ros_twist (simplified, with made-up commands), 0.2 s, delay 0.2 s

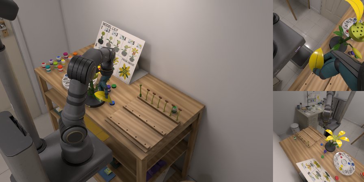R 319 112 194, -26 -67 -70, -4 73 -68, 0, tips 14 35 102, 18 47 104, 4 47 101. Base. Camera -238 -669 1022, 54 55 -64, 71 -70 0

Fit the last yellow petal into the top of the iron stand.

twist: {linear: {x: 0.003, y: 0.062, z: 0.048}, angular: {x: -0.20, y: -0.14, z: 1.14}}
gripper: {position: 0.000}
thumb: {thumb_x: 0.000, thumb_y: 0.000, thumb_z: 0.000}
index: {index_x: 0.000, index_y: 0.000, index_z: 0.000}
middle: {middle_x: 0.000, middle_y: 0.000, middle_z: 0.000}
cmd_vel: {linear: {x: 0.000, y: 0.000}, angular: {z: 0.00}}
